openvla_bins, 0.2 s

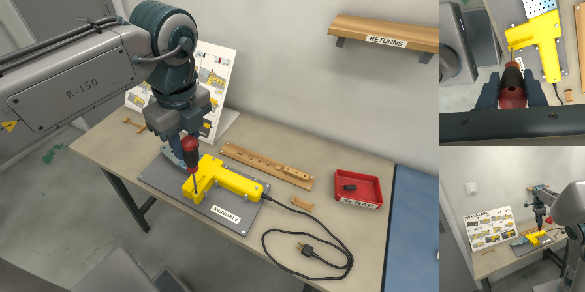R -67 3 475, 3 67 74, 69 -55 47, 31. Camera 567, -3 -67 -74

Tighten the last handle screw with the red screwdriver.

130 128 128 131 188 194 50
